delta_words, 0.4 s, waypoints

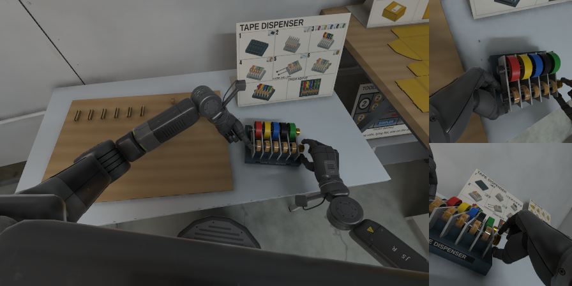R 292 557 297, -9 69 72, 5 -71 70, 18, tips 15 24 124, 15 70 126, 6 44 74, -10 40 66, -22 39 59. L 113 558 322, 63 52 -58, -5 -72 -69, 15, tips 15 -26 124, 15 -69 126, 6 -43 74, -10 -40 66, -21 -39 60. Base. Head 7 58. Camera 621, 0 87 50, 100 1 0

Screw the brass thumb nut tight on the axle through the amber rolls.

R down 2 away 2 tipaway 0 close 7t500505500i500493499m500500500r500500500l500500500 L near 1 tipaway 0 close 7t500495500i501507500m500500500r500500500l500500500 B500500500 E499500
